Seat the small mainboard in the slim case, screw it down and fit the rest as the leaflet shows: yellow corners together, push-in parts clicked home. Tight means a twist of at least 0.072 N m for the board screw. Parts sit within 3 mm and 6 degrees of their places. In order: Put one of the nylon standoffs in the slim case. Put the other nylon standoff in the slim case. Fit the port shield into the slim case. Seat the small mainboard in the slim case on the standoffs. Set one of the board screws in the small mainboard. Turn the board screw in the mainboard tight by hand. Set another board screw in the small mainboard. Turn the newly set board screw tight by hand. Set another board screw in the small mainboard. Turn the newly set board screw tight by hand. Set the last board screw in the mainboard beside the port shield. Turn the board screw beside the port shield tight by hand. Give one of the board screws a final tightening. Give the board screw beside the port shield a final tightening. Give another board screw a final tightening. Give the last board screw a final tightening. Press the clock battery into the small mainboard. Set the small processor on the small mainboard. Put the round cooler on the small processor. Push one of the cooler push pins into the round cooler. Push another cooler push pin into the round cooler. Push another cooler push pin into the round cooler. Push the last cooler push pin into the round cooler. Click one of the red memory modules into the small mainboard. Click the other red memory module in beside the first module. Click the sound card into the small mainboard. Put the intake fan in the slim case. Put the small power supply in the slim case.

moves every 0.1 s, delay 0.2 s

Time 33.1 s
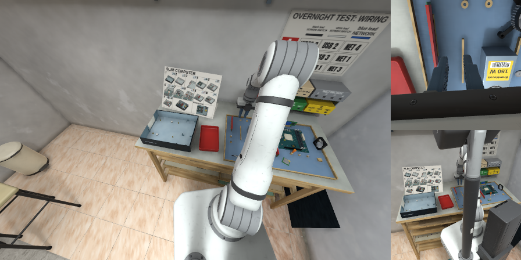C550 R584648400499600500599501485022e559540327

R554502494500502499500
R554502494500502500500
R551503494500502500500
R547505495
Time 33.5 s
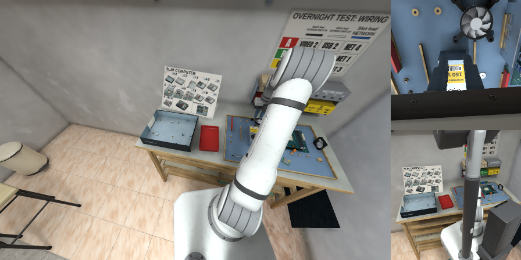C550 R608647398500600500599500483022e570544327

R536507496500501499500
R525507498
R512506499
hold
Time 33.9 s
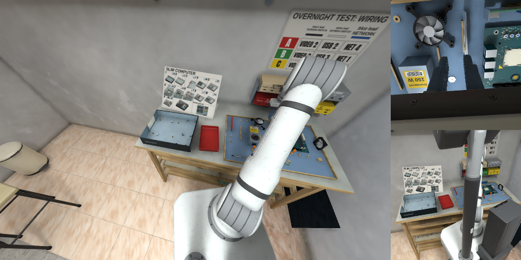C550 R627648396500600500598500481022e578549328

hold
hold
R501511503500500500492
R502519505
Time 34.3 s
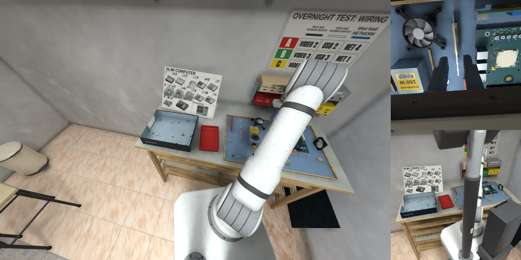C550 R628648396500600500598500481022e579549328

R502524504
R501525502
R500523500
R500519500
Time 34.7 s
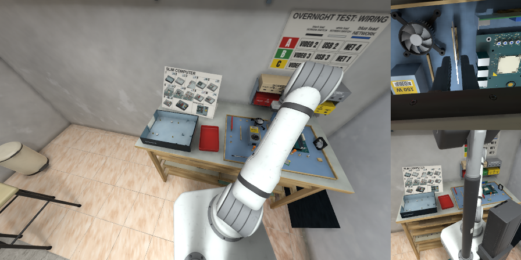C550 R628656397500600500598500481014e581553331

R500512500
hold
hold
R500503499500500500486
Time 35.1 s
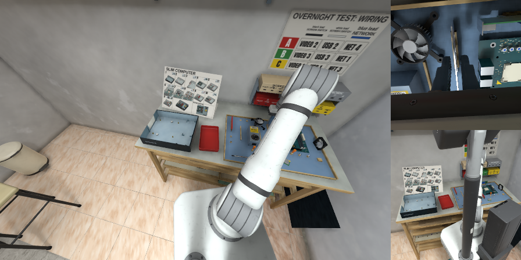C550 R628660397500600500598500481014e582555332

hold
hold
hold
R500504500
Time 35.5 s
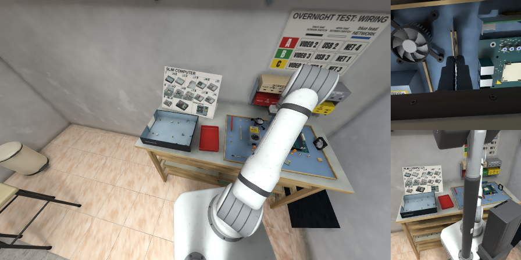C550 R628660397500600500598500481001e582555332

hold
hold
R500499500
R500494500
R500489500
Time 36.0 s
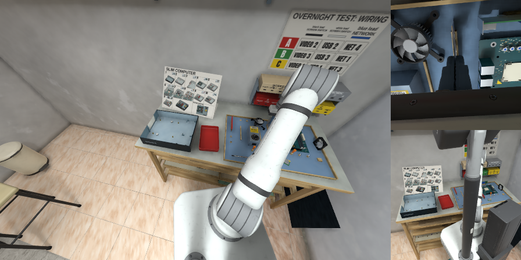C550 R628660397500600500598500481001e582555332

R501489500
R501494500
R500500500
hold
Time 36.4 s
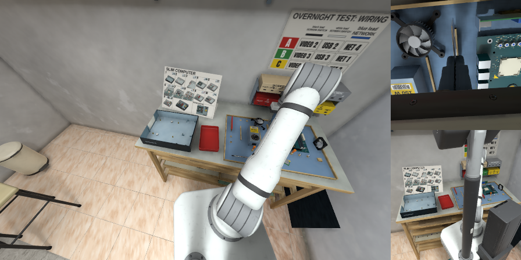C550 R628654397500600500598500481001e581552331

hold
R495494500
R488483500
R474478500
R460481501
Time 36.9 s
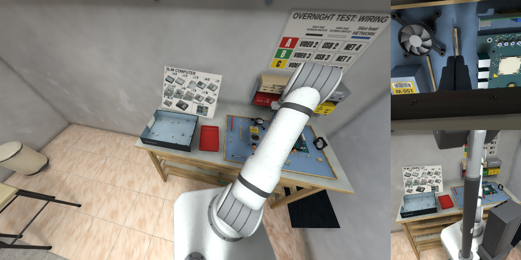C550 R627651397500600500598500481001e578550329

R450487502
R446491502
R445495502
R444498502
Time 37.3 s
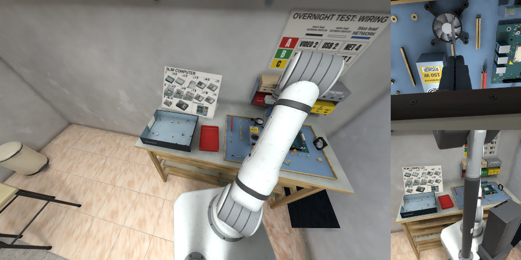C550 R609642398500600500598500481001e567541325

R444501501
R444502501
R444503502
R443503502
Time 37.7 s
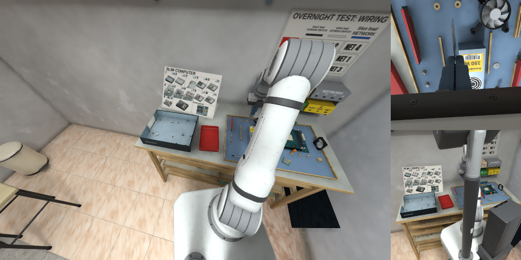C550 R582640399500600500598500481001e555536323

R444504502
R444503502500501500500
R444504502
R444504502
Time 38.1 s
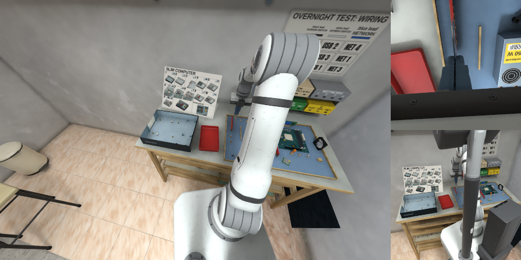C550 R560640400500600500598500481001e545534321

R444504502
R444503501
R444503501
R444504502
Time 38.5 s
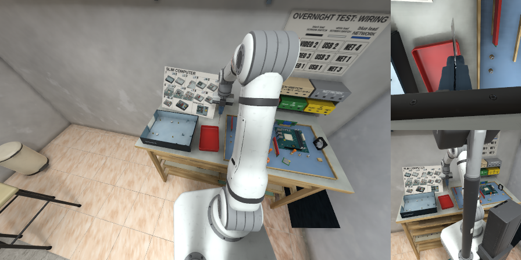C550 R533640400501600500598499480001e535533322

R444504502
R444504502
R444504502
R444504502
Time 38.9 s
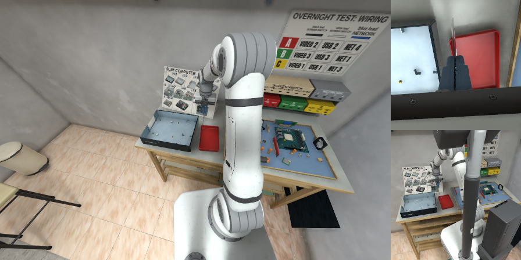C550 R511640401501600500598499480001e525535323

R444504502
R444503502500501501500
R444504502
R443504502
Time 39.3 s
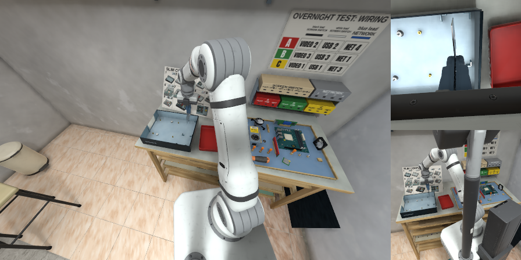C550 R487640402500600500598500480001e514539326

R443504502
R444504502
R445505502
R445506502
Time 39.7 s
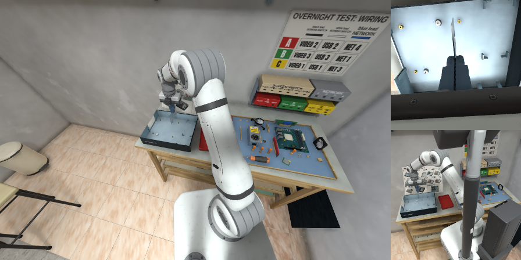C550 R462640403500600500598500479001e502546329

R447506502
R451507501
R462508501
R474509501
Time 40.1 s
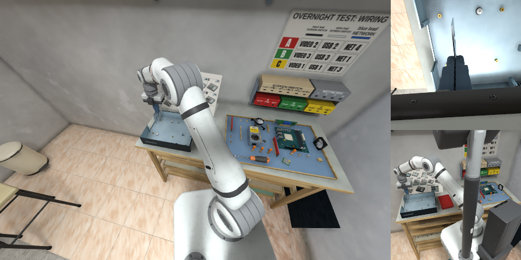C550 R437641403500600500598500479001e490556333

R488507501
R497505500
hold
hold
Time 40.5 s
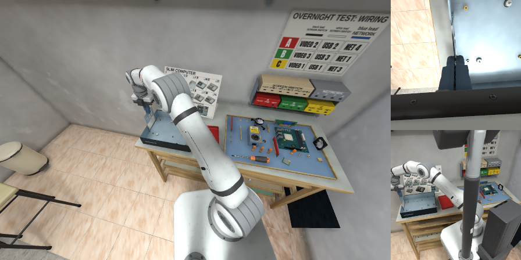C550 R430643404500600500598500479001e486561334

R500509500
R500513500
R500515500
R499513500
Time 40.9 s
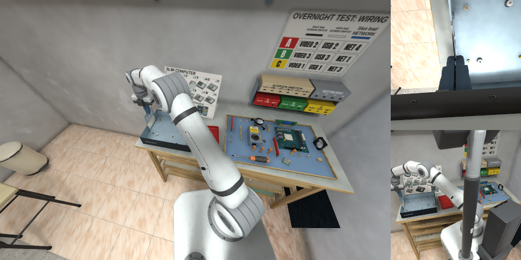C550 R430644404500600500598500479001e486561334

R499511500
R499509500
R500508500
R500507500
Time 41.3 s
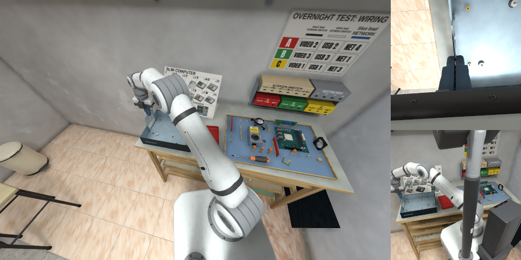C550 R429648404500600500598500479001e485563335

R500507500
R500507500
R500506499
hold
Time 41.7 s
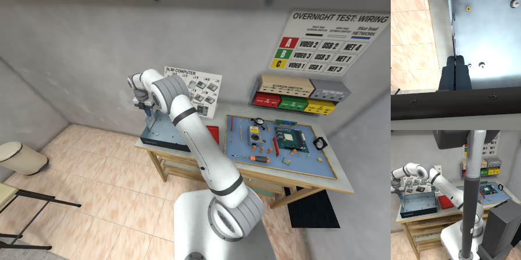C550 R429649404500600500598500479001e485563335

hold
hold
R500510500
R500517500
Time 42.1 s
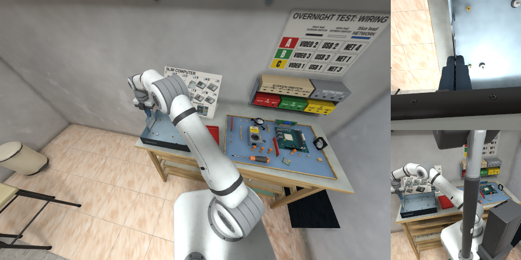C550 R429650404500600500598500479001e485563335

R500522500
R500522500
R500519500
R500516500
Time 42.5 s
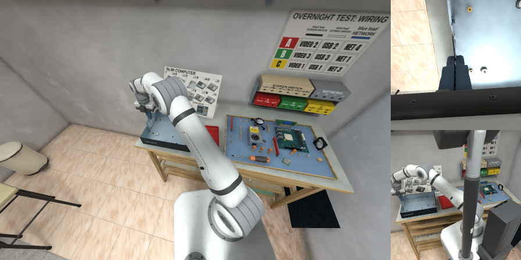C550 R429657404500600500598500479001e484566336

R500513500
R500510500
hold
hold
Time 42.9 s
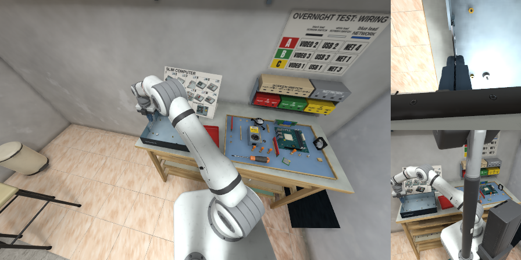C550 R429661404500600500598500479001e483567337

R500505499500501499515
R500504499500501499509
R500504500500500500500
hold
hold
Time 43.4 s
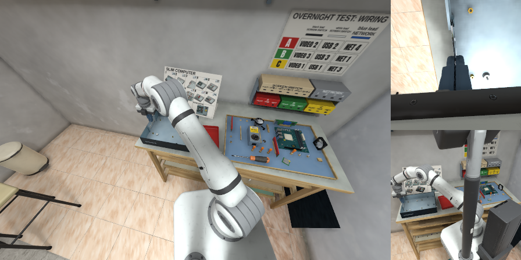C550 R429661404500600500598500478001e483567337

hold
hold
R501492499
R504480499500500500540
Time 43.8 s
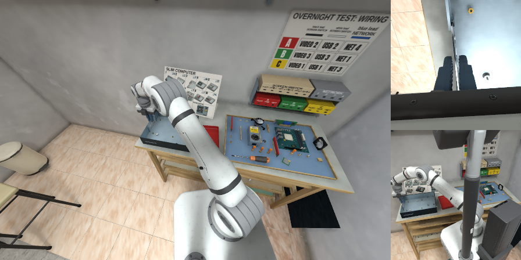C550 R429661404500600500598500479009e483567337

R516472498500500500540
R530473496500500500540
R544482495500500500540
R552494494500500500535
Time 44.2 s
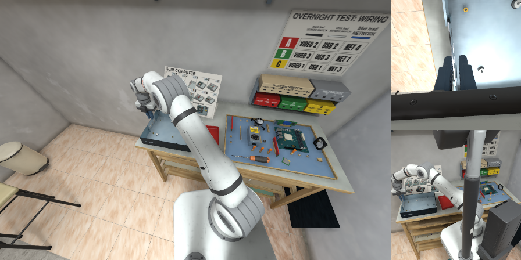C550 R436649403500600500598500479021e489559334

R555502494
R555504493500500500500
R555503493
R556503493500499500500
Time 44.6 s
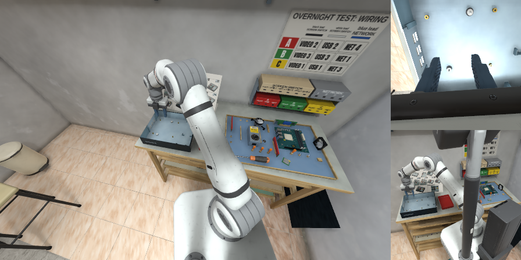C550 R456647401499600500598501479053e502546329

R556504493
R555504493500500500500
R555503493
R555503493500500500500
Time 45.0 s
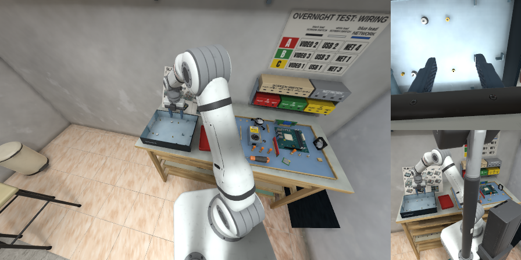C550 R480647398499600501598501480056e514539325

R556504493
R556504494
R555504494500499500500
R555503494
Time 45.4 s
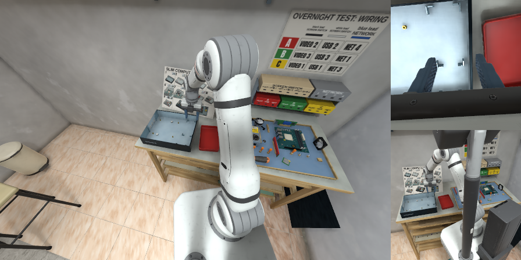C550 R504647395498600501598502479056e525534321

R555504493
R555504493500500500500
R555504494
R555503494500500500500
